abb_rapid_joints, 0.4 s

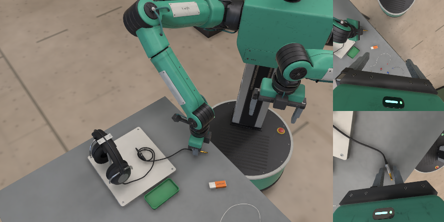R joints -61 146 36 111 -76 49 154, 531 -226 21, -1 1 -100, -100 5 1, 27. L joints 114 14 -88 84 -68 100 -108, 563 -15 343, 0 0 -100, 0 100 0, 110. Torso joints 582. Camera 1222 -159 1112, -60 -16 -78, -26 97 0
T_ROB_R: MoveAbsJ [-61.1,146.3,36.0,111.4,-76.1,48.7,153.6], vmax, fine, tool0;
T_ROB_R: g_MoveTo 26.5;
T_ROB_L: MoveAbsJ [113.7,13.8,-87.6,83.6,-67.8,100.2,-107.6], vmax, fine, tool0;
T_ROB_L: g_MoveTo 110.0;
Set_torso [581.9];

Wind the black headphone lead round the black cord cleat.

T_ROB_R: MoveAbsJ [-62.3,146.2,36.2,111.1,-77.1,48.4,154.0], vmax, fine, tool0;
T_ROB_R: g_MoveTo 0.0;
